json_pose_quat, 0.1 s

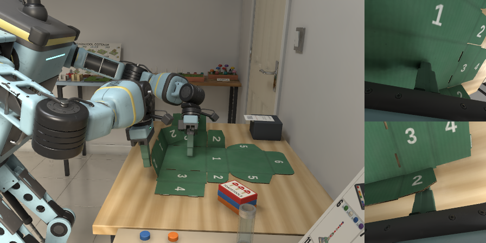R 461 -166 43, 14 -2 -99, -12 -99 1, 0. L 597 -25 15, -4 -47 -88, -9 -88 47, 0. Base. Camera 527 -1039 437, 4 96 -29, 100 -3 2
{"right": {"position": [0.461, -0.166, 0.043], "rotation": [0.008, 0.996, -0.060, 0.068], "gripper": 0.000}, "left": {"position": [0.597, -0.025, 0.015], "rotation": [0.244, 0.968, -0.049, -0.006], "gripper": 0.000}, "base": [0.000, 0.000, 0.000]}

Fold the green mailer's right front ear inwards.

{"right": {"position": [0.511, -0.160, 0.049], "rotation": [-0.006, 0.990, -0.061, 0.129]}, "left": {"position": [0.597, -0.025, 0.005], "rotation": [0.240, 0.970, -0.048, -0.008]}}
